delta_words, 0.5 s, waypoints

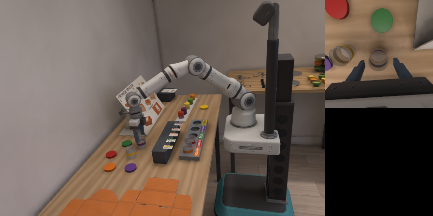R -214 662 1181, -1 100 0, 27 0 96, 72. Base. Camera 730, -5 39 92, 99 13 0

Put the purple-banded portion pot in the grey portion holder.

R down 18 near 1 tipaway 0 B500500500
